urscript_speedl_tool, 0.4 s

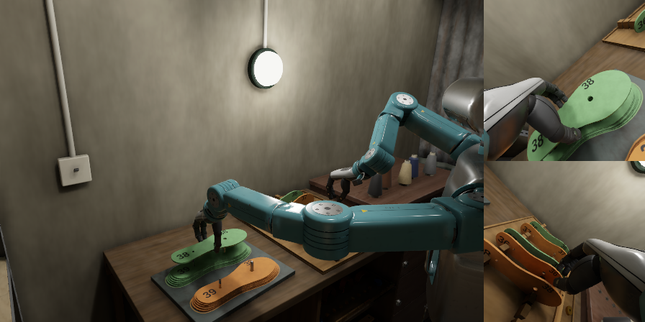R 329 473 1079, -5 98 20, -57 -19 80, 13, tips 15 32 124, 24 61 126, 7 61 125. L -93 527 869, 1 100 3, 63 2 -78, 57, tips 15 -9 124, 24 -83 125, 6 -79 125. Base. Camera 614, 0 30 95, 100 0 0

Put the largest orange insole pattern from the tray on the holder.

speedl(in_tool([-0.006, -0.002, 0.004, -0.02, -0.01, -0.03]), a=5) # right
rq_move(220) # right
set_thumb([0.000, 0.000, 0.000]) # right
set_index([0.000, 0.000, 0.000]) # right
set_middle([0.000, 0.000, 0.000]) # right
speedl(in_tool([-0.007, -0.002, 0.008, -0.02, -0.02, -0.03]), a=5) # left
rq_move(143) # left
set_thumb([0.000, 0.000, 0.000]) # left
set_index([0.000, 0.000, 0.000]) # left
set_middle([0.000, 0.000, 0.000]) # left
set_base([0.000, 0.000, 0.000])
